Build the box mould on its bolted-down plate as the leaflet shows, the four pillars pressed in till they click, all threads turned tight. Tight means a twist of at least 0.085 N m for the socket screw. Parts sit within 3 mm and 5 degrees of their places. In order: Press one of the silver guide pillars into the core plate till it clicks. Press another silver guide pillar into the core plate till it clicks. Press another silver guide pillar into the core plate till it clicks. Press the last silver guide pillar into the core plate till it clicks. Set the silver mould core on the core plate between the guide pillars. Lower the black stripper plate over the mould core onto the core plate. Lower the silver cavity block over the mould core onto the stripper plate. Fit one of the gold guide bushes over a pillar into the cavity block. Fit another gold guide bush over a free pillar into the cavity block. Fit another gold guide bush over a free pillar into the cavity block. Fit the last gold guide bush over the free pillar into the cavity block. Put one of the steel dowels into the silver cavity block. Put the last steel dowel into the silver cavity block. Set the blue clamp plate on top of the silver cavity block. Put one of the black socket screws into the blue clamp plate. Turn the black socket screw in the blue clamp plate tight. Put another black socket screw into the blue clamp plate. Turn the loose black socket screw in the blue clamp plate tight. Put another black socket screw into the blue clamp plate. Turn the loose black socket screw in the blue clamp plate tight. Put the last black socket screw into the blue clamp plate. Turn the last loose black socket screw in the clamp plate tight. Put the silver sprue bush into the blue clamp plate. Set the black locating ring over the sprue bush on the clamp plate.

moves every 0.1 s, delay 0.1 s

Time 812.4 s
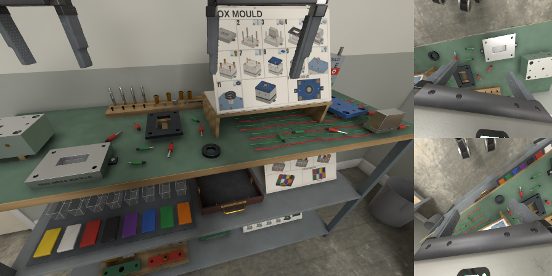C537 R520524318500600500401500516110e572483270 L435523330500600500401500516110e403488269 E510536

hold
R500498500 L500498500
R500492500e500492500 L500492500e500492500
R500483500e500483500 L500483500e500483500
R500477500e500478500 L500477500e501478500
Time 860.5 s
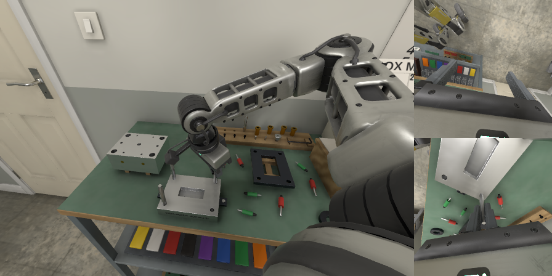C537 R510597334523595518438500578011e565525338 L407562243500600500400500509110e394514172 E460536

R500509500
R500511500
R500511500
R500511500
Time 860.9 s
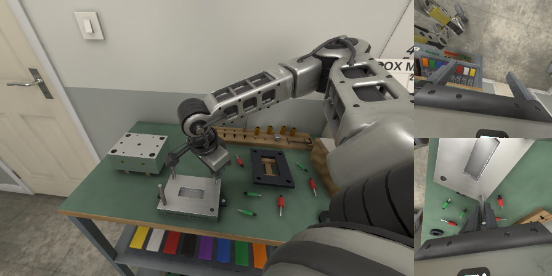C537 R510598334524595519438500578011e564525338 L407562243500600500400500509110e394514172 E460536

hold
hold
R500508500
R500505500
R500501500
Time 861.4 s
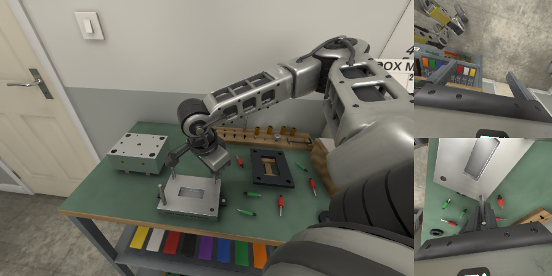C537 R510598334524595519438500579011e564525338 L407562243500600500400500509110e394514172 E460536

R500499500
R500498500
hold
hold
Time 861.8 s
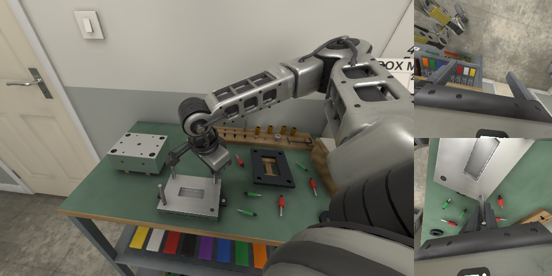C537 R510598334523596518438500578011e565525338 L407562243500600500400500509110e394514172 E460536

R500498500500500500516
hold
hold
hold
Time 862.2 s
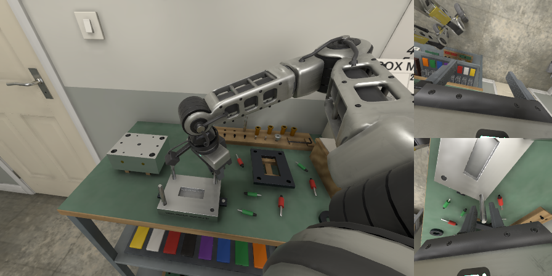C537 R510598334523596518438500578027e565525338 L407562243500600500400500509110e394514172 E460536

R500495500
R500485500
R500476500
R500472500
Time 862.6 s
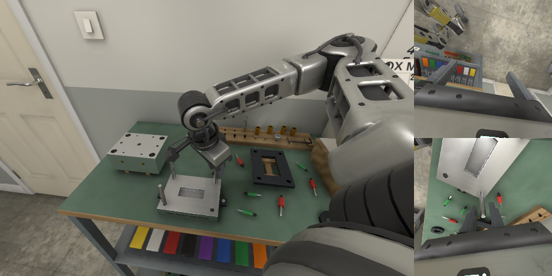C537 R510593334523596518438500578027e566524337 L407562243500600500400500509110e394514172 E460536

R503475506
R508483518500502500500
R515490531500504500503e516502494
R520496541500505500500e519503493
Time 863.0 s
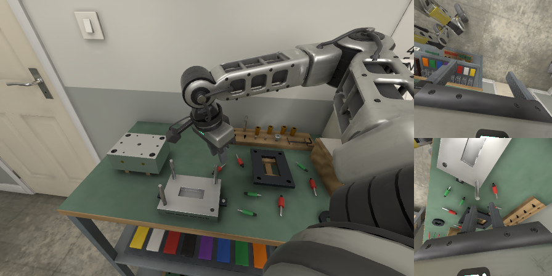C537 R512584339523596518439500580027e570522336 L407562243500600500400500509110e394514172 E460536

R523498547500504500500
R523499548500504499500
R523499548501505499500
R523499548501505500500
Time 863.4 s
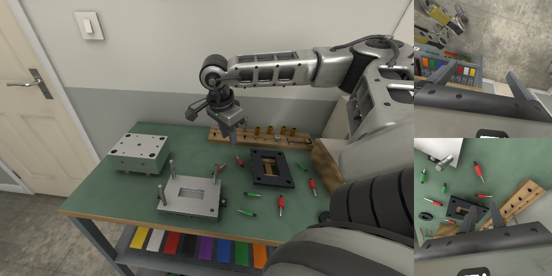C537 R521584359525596515445501583030e577525333 L407562243500600500400500509110e394514172 E460536

R523498548501504500500
R523498548501504500500
R523498549501504500500
R523499549500505499500e487496505
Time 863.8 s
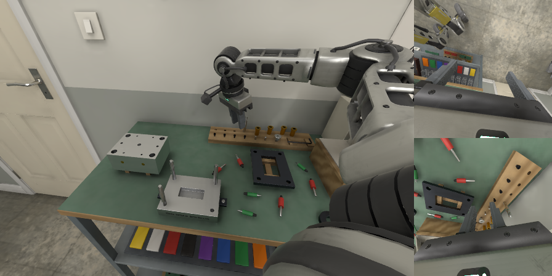C537 R530583377525596514450500587030e578526333 L407562243500600500400500509110e394514172 E460536

R522498548500505499500e482496507
R521497549501504500500e478496508
R519502542501504500500
R515508532501503500500
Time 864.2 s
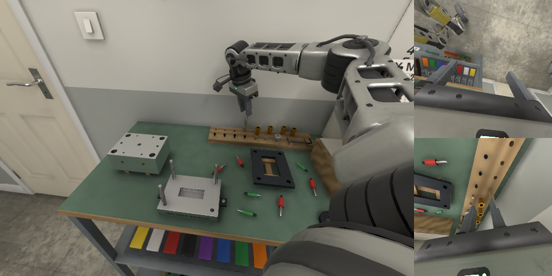C537 R540582400526596512457501590030e571525336 L407562243500600500400500509110e394514172 E460536

R508509519501502500500
R502505509
hold
R499500500
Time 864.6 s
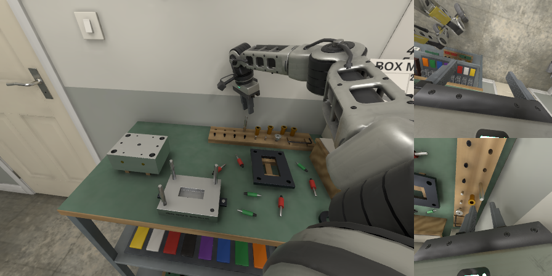C537 R543585407527596511460500592030e564527338 L407562243500600500400500509110e394514172 E460536

hold
hold
R500510500
R500519500
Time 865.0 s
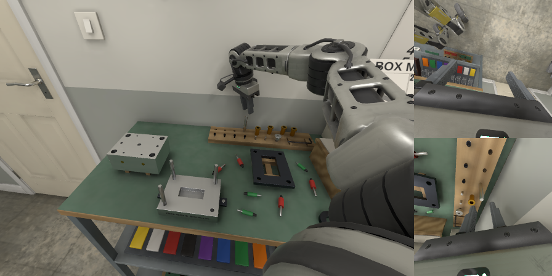C537 R543585407527596512460500591030e564527338 L407562243500600500400500509110e394514172 E460536

R500525500
R500526500
R500525500
R500522500
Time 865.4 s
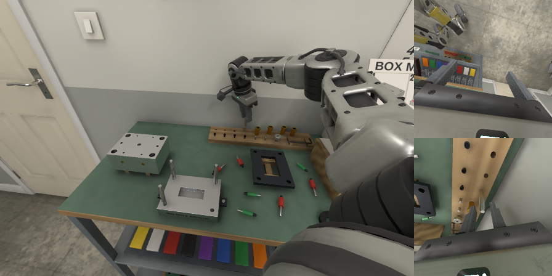C537 R543596407527596512460500592030e564530339 L407562243500600500400500509110e394514172 E460536

R499513500
R499505500
R500501500
hold
R500500500500500500470
